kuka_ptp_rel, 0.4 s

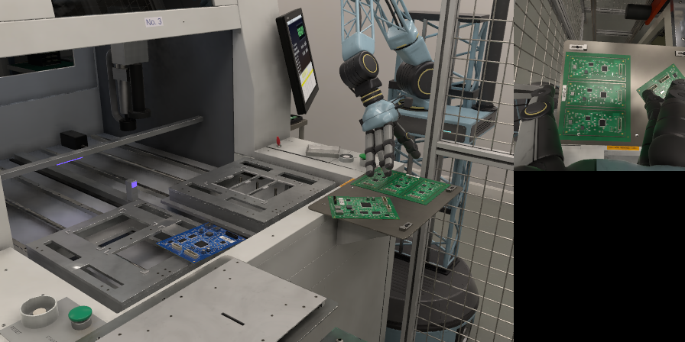R joints 38 30 51 122 17 34 -6, 591 184 979, 0 54 -84, 100 0 0, 152, tips 0 -93 176, 30 121 160, 0 90 178, -30 122 160. Torso joints 466. Camera 1904 736 1472, -72 -59 -36, -63 78 0

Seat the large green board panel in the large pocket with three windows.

PTP_REL {A1 -0.01, A2 0.03, A3 0.02, A4 -0.08, A5 -0.07, A6 0.06, A7 0.09}
SET_torso({t1 -2.7})
